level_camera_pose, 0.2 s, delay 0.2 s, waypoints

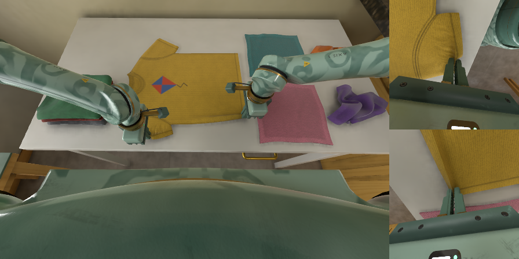R 189 488 252, 0 100 0, 0 0 100, 4. L -167 481 166, 0 100 0, 0 0 -100, 4. Base. Head 0 69. Camera 1289, 0 93 36, 100 0 0
R547622313500600500500500600004 L458620292500600500500500400004 B500500500 E500500

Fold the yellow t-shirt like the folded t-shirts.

R547622311500600499500501600002 L458621290499600500499500400005 E499498
